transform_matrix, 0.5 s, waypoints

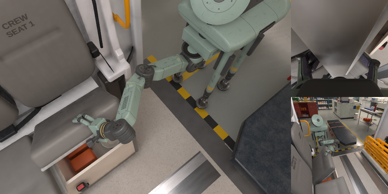R 923 52 656, 46 -64 -61, 0 69 -72, 104. Camera 869 438 1524, -26 -36 -90, -80 60 -1
matrix: -0.886 -0.001 0.463 0.923 -0.336 0.690 -0.642 0.052 -0.319 -0.724 -0.611 0.656; gripper: 0.104

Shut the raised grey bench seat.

matrix: -0.892 -0.003 0.453 0.922 -0.420 0.379 -0.825 0.126 -0.169 -0.925 -0.339 0.563; gripper: 0.095
